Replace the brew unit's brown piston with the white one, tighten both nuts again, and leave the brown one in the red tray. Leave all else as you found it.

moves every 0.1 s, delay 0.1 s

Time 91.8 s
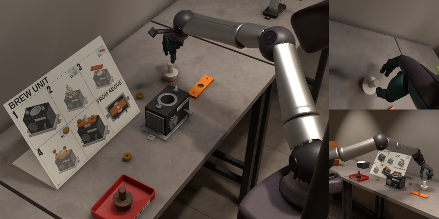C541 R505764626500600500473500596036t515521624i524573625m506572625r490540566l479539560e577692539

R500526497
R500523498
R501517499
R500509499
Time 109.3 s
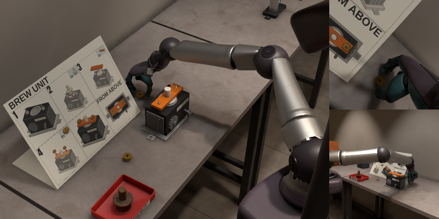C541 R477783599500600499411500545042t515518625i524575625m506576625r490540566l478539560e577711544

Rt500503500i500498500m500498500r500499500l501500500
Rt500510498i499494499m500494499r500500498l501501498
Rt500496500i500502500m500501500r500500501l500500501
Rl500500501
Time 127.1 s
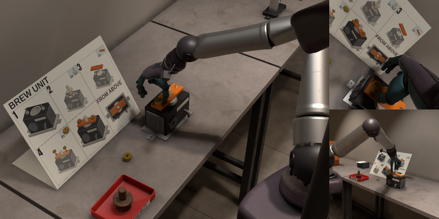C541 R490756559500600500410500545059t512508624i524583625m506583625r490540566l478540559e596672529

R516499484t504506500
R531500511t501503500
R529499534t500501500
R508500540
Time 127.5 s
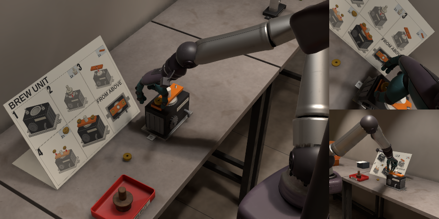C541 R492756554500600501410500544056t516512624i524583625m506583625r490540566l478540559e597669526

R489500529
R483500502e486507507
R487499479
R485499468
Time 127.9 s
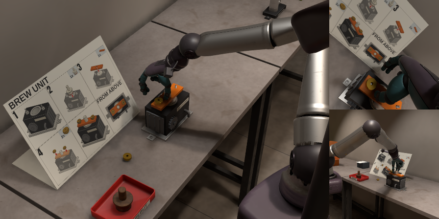C541 R492756564500600500410500544056t515512624i524583625m506583625r490540566l478540559e598675530

R481498467t502500500
R494499473
R515499482t505506501
R528500498t501503500e524496495
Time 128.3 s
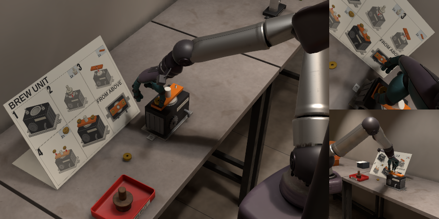C541 R487756554500600500410500544058t514509624i524583625m506583625r490540566l478540559e593670527

R526499510t500501500
R516500513
R507500509t499499500
hold
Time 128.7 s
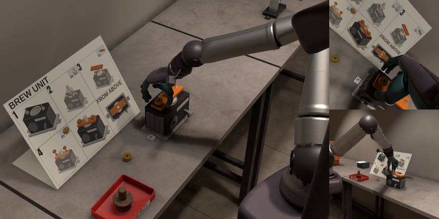C541 R495756555500600500410500545056t516512624i524583625m506583625r490540566l478540559e600669526

hold
hold
R501499500500491500500t500512500i500488500m500488500
R501499500500481500500
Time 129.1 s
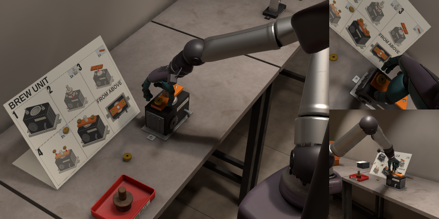C541 R495756556500600500410500544055t515512624i524582625m506582625r490540566l478540559e601670527

R501499500500469500500t500511500i500488500m500488500
R500499500500461500500t500510500i500488500m500488500e519568534
R500499500499458500500t500509500i500490500m500495500
R500499500499461501500t500505500i500495500m500494500
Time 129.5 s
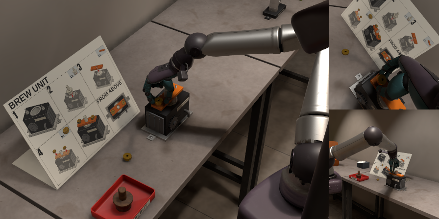C541 R495756556501600500401501512023t515527625i524566626m506565626r490540566l478540559e606684534

R501500499500472501500t500504500i499501500
R501500498500484500500t500505498i499494498m500497498
Rt501511496i498490497m500495497r500500497l501500498
R501500499500499500500t501512496i499489497m500494497
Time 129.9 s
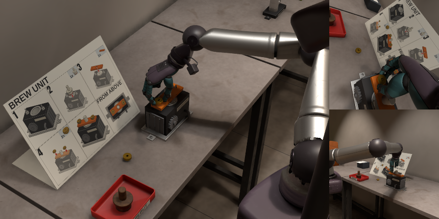C541 R495756557500600500402500481019t515530624i524566626m506563625r490540566l478539559e607699541

R501500499500500500500t502513496i499489497m500493498r500500497l501500497
Rt502515496i498488497r500500497
Rt503516495m499493497r500500497l500500498
R501499499500503500500r500500497l500500498
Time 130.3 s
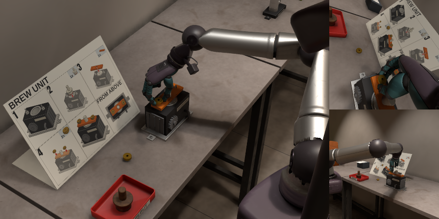C541 R495756557500600500402500481017t514531624i524564626m506562625r490540562l479540556e606699541

R502499499500513500500r500500497l500500498
R502499499501525500500e505469488
R502499499501538500500r500501498l500501498
R502499499501547500500
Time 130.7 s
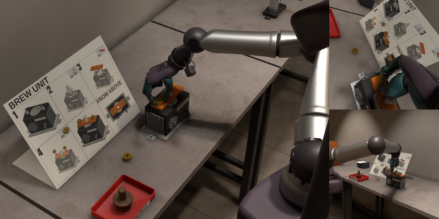C541 R495756557500600500400500497017t514531624i524564626m506562625r490540559l479540553e607695539

R502499498500551500500e470415455
R502499498500552500500r500501499l500501499
R502499498500552500500e444427443
R502499498501553501500
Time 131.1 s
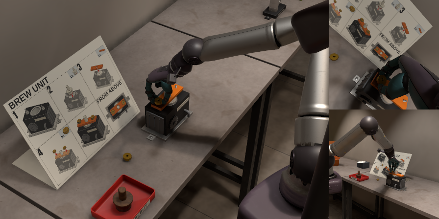C541 R495756556501600499414502550017t514531624i524564626m506562624r490541557l478541552e600670527

R502498498501554501500r499501499e443461455
R502498498502554501500
R501498498502551500500
R501498498502537500500
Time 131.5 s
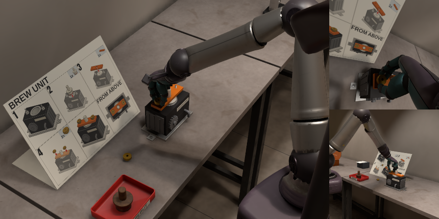C541 R495756556500600499457501590017t514531624i524564626m506562624r490542556l478542551e582655512

R501498499501521500500
hold
hold
Rt504513496m500495498r500502499l500500499
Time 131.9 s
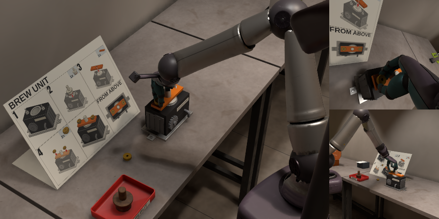C541 R495756556500600500481500598017t514531624i524564626m506562624r490542556l478542551e574654509

Rt504510497i499490497m500496499
Rt502505499i499495499m500498500r500501500
Rt500501500i500499500m500499500r500499500l500500501
Rt499499500i499502500m500502500
Rt500497500i500504500m500504500r500499500
Rt500496499i500504499m500504499
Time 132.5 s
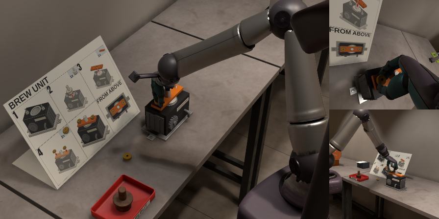C541 R495756556500600500481500598021t514529624i524566626m506564625r490542556l478542551e574654508

Rt500497500i500503500
Rt501498500i500502500m500503500r500499504l501499503
hold
R501500499500495500500r500499507l501498505e505502503
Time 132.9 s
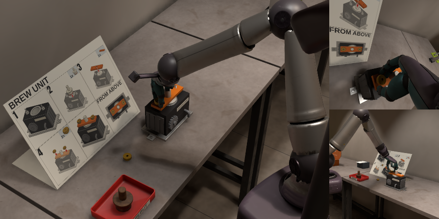C541 R495756556500600500481500598028t514525624i524570626m506568625r490541558l478541553e574654508

R501500500500484500500i500499499l500500503e514501505
R502500500500470500500m501501500r500499504l500500503
R502499501500456500500t500499501r500500502e537505515
R502499500500448500500r500500502e550519529
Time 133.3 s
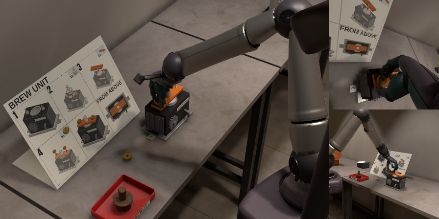C541 R495756556501600500461501592029t515525624i524569625m506569625r490540564l478540558e577654510

R501499501500447501500l501500501
R501499501500448501500e562553551
R500497502500448502500l500499501
R501497502500448502500l500499501
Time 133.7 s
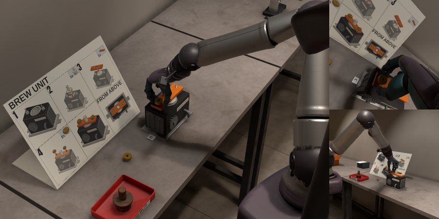C541 R495757556502600500416502555030t514524625i524569625m507569625r490540566l479540559e593663521

R501497502499448502500
R501498501499449502500e518584539
R500499500499456501500
R500499499500471501500
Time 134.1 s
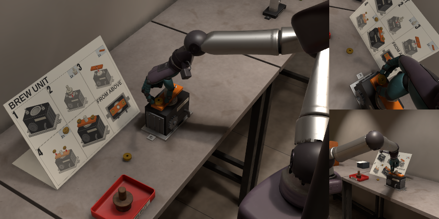C541 R495756557501600500400501500030t514524625i524569625m507569625r490540566l478539560e607689537

R500499499500485501500
hold
hold
hold
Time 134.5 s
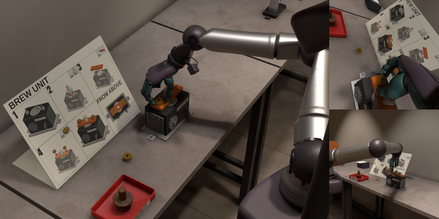C541 R495756557500600500402500481030t514524625i524569625m507569625r490540566l478539560e606699541

R500500499t501506499i500496500m500496500
R500501499
Rt500505500i500496500m500496500
R501500499500502500500t500503500i500496500m500496500
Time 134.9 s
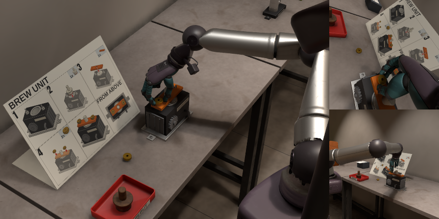C541 R495756557500600500402500481022t515529624i524566625m507566625r490540566l478539560e606699541

R501499499500512500500t500498500i500501500m500496500
R501499499500525499500t500503499i499499500m499500500e504468488
R502499499500538499500t501511497i499495498m499498498r500500498l501500498
R501499498501546500500t502515496i499492498m500495497r500500497e488427467
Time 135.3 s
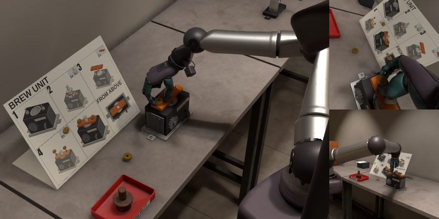C541 R495756557501600500400501498021t515529624i524566625m506564625r490540566l478539559e607695539

R501499497501550500500t502511497i499494498m500495498r500500497l501500497
R501499497501551501500i499493498r500500497e455417447
R501499497500551501500t503512497m500495499r500500497l501500497
R501498498500552501500t503514496i499492498m500494498r500500497e441444447
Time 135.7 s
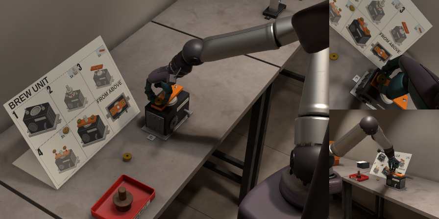C541 R495756556501600500414501551018t513531624i524565625m506564624r490540562l479539556e600670527

R501498498501554501500t504516495i498491498m500493497r500500497l500500498e443462456
R500498498501554500500r500501497l500500498
R500498498502551500500l500501498
R500498499501537500500r500501498
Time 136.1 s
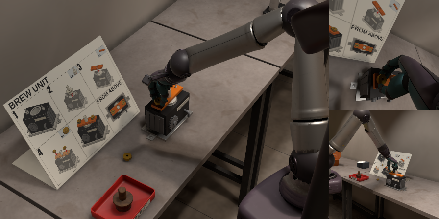C541 R495756556500600499457501590018t513532624i524565625m506564624r490540558l479539553e582655512

R500498499501521500500
Rt506516495r499501499l500501499
hold
hold
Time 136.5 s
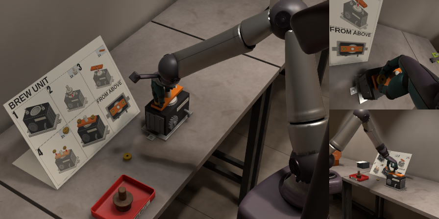C541 R495756556500600500481500598018t512531624i524565625m506564624r490541557l479541552e574654509

Rt507516495r500501499l500501499
Rt504509498i499495499m500496499
Rt500501500i500499500m500499500r500499500l500499500
Rt500498500i500502500m500502500r500499501l500499501
Rt500497500i500504500m500504500
Rt501497500
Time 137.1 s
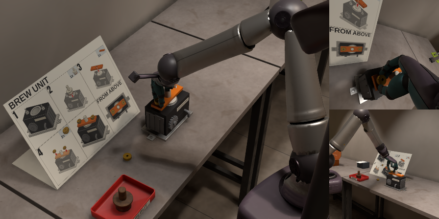C541 R495756556500600500481500598022t512529624i524566626m506566625r490541557l478541552e574655509

Rm500501500
Rt501498500m500501500r500500502l501500502
Rt502498500l501499504
R502500500500495500500r500499505l500499503
R502499500500484500500l501498503
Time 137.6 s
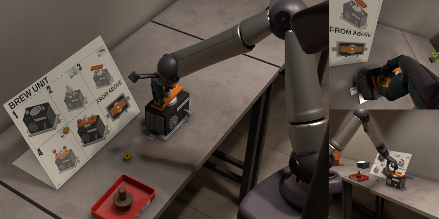C541 R495756556500600500481500598028t513526624i524569626m507568625r490541559l478540554e574655509

R502499500500469500500t501499500m500501500l501499503e525501508
R502499500500455500500r500500502
R502500500500447500500r500500502l500500502e552521532
R501500501500445501500r500500502
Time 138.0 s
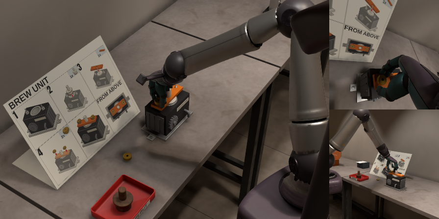C541 R495756556501600499455501589029t515525624i524569626m507569625r490540563l479539558e580655511

R501499502500447501500r500500502l500500501e563555553
R500497503500448502500
R500497502500448502500m500500501
R500497501499448502500e534589547
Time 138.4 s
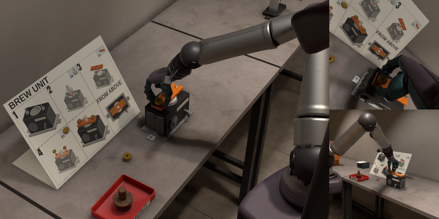C541 R495757556502600500412502547030t515524624i524569626m506569625r490540565l479539559e599669526

R501498500499448501500
R501499500499457501500
R501499500500473501500
R500500499500487501500
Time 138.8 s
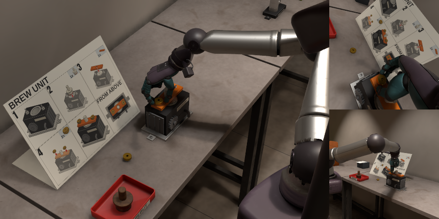C541 R495756557501600500400501493030t515524624i524569626m506569626r490540566l479539559e607695539

Rl500500501
hold
hold
Rt500504501i500494500m500494500
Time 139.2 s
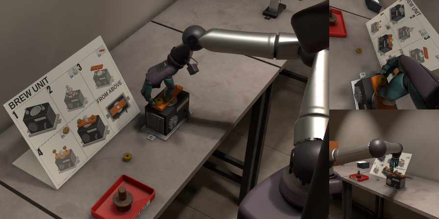C541 R495756557500600500402500481030t515524624i524569626m506569626r490540566l478539560e606699541

R501499499500499500500
R501499499500500500500t500505500i500494499m500494499
R501499499500502500500t500506499i500499499m500498499
R501499499500513500500t501507498i499495499m500496498l501500499e504487495
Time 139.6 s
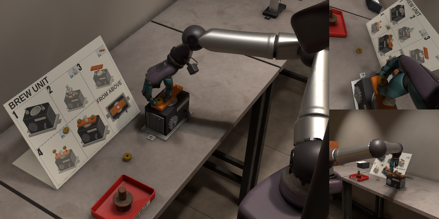C541 R495756556500600500402500481021t515528625i524565626m507564626r490540566l478539560e606699541

R501499499501525500500t502514496i499492498m499493497r500500497l501500497
R501498499501538500500t502518494i498489497m499490496
R502498499501546500500r500500497l501500497e488427467
R502499498500550500500r500500497l501501497
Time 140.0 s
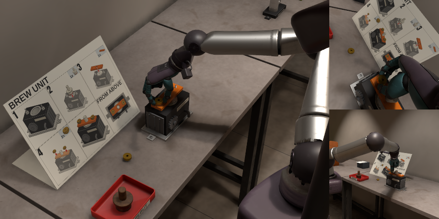C541 R495756556501600500401501510018t513530624i524564625m506563625r490540563l479539557e607691538

R502499499500551501500t505516495e456418448
R502499499500552501500t507516495r500500497l500500498
R502498500501553501500t508516495r500501497l500500498e441443447
R502497498501554501500
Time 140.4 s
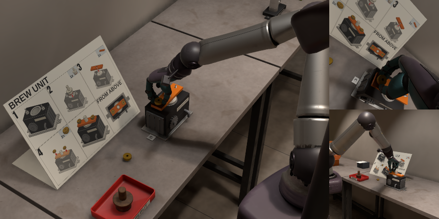C541 R495757556501600499422501562016t510532623i524564625m506562625r490540560l479539554e595664522

R501497498501554500500t510515496i498489497r500501498l500501498
R500497497501551500500
R499497497501538500500t513513496i497486495m500496498r499501498l500501499e468500491
Rm500499500l500501499
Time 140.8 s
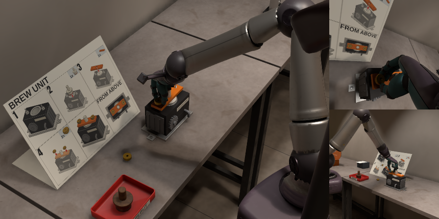C541 R496756557500600499470501595011t509535623i524564626m506557623r490541557l479540552e579654510

R497498496
Rt507514496i499489497m500497500r500502499l500501499
hold
hold
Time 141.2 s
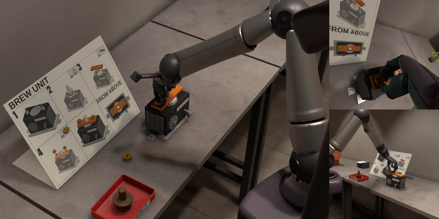C541 R497756557500600500481500598008t508536622i525563625m506555623r490543556l478542551e575655509

Rt508512497i497490497m500499499r500500501l500500501
Rt508501500i498497499m500507501r500498503l501498502
Rt507488502i499507500m501516503r500499505l501499504
Rt507484502i500510500m501518503r500499505l500498505
Rt508485501i500510499r500499504l500499504
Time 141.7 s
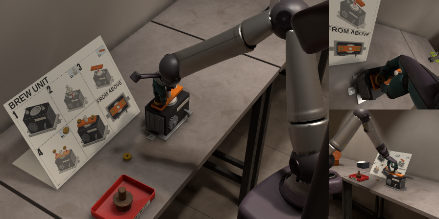C541 R496756556500600501482500598017t508532623i524566626m506562624r490542559l478540553e575655509

Rt502492500i500505500r500500502l500500502
Rt500498500r500500502l501500502
Rr500500502
R501495499r500500502l500500502
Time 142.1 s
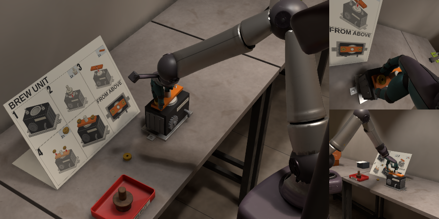C541 R495756556500600500481500598041t515519624i524575626m507574626r490541563l479539558e574655509

R501485499r500500502
R498477495l500500501
R491476487r500499501
R482485476500499500500
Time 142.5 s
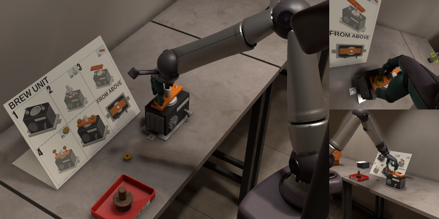C541 R495751555500600500481500598040t515519624i524575626m507574626r490541565l478539559e575653508

R473500464500498500500e482502498
R468514457500497500500e474508502
R466525454500497500500e467513505
R467532454500497500500e462517505
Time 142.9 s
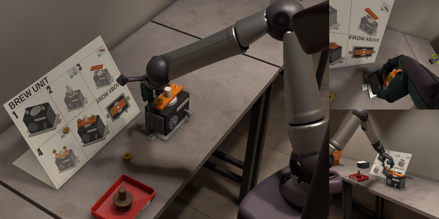C541 R486752544500600500479500598040t515519624i524575626m507574626r490540566l478539559e571653506

R468538456500497500500e459521505
R471543459500497500500e458524505
R474546463500497500500e458527505
R480545470500497501500
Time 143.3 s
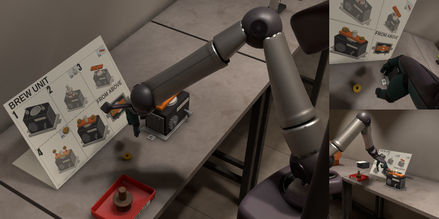C541 R475764530501600500476500597040t515519624i524575626m507574626r490540566l478539559e558660508

R487539480
R494529489
R498516495
R500507498
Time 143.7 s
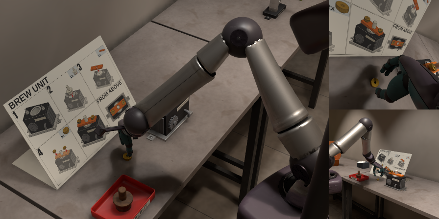C541 R470777523500600500474500596040t515519624i524575626m507574626r490540566l478539559e547667509

R501501499500500500500
hold
hold
R502509500
R502518500
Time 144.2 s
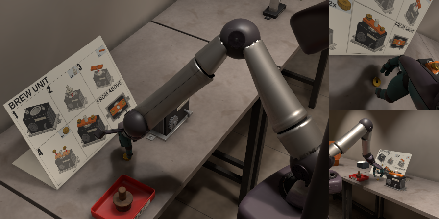C541 R470778523500600500474500596040t515519624i524575626m507574626r490540566l478539559e546668509

R502523500
R502520500
R502513500
hold
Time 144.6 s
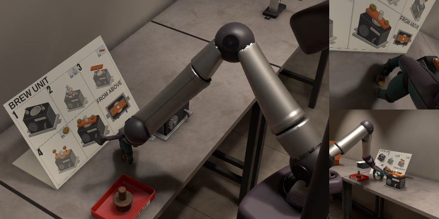C541 R471785523500600500474500596040t515519624i524575626m507574626r490540566l478539559e543671510

hold
hold
hold
Rt500512500i500487500m500487500
hold
